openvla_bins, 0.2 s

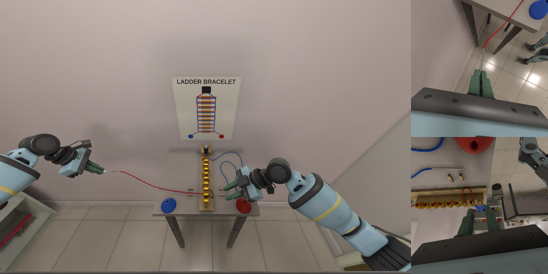R 87 219 533, -70 54 46, 12 73 -68, 25. L -457 146 592, 33 57 75, 23 72 -65, 3. Base. Head 0 40. Camera 621, 0 -77 -64

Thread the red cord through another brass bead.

128 128 128 128 128 128 59 91 119 128 130 117 132 1 128 128 128 128 128
